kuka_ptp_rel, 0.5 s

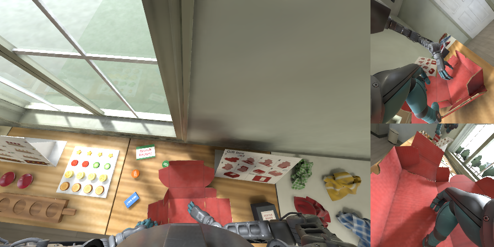R joints -3 39 -101 94 -60 -39 78, -17 -67 16, 5 0 -100, 48 88 3, 69, tips 9 -3 123, 22 82 125, 4 80 125, -12 81 121. L joints -11 73 -99 115 -122 -38 103, -29 182 173, 34 -29 -90, -10 94 -34, 33, tips 16 -13 109, 15 -80 111, 6 -43 74, -10 -40 66. Torso joints 676. Base. Head 0 69. Camera 216 0 964, 36 0 -93, 0 -100 0

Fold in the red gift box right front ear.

R: PTP_REL {A1 0.02, A2 -0.11, A3 -0.01, A4 -0.06, A5 0.04, A6 0.00, A7 -0.02}
R: GRIP(44.7)
R: SET_thumb({thumb_x 5.1, thumb_y 14.4, thumb_z -1.9})
R: SET_index({index_x -1.4, index_y -0.6, index_z 0.1})
L: PTP_REL {A1 0.03, A2 0.10, A3 -0.01, A4 0.01, A5 -0.06, A6 -0.03, A7 0.08}
L: GRIP(65.7)
L: SET_thumb({thumb_x -0.6, thumb_y 24.0, thumb_z 13.4})
L: SET_index({index_x -0.1, index_y -22.7, index_z 13.6})
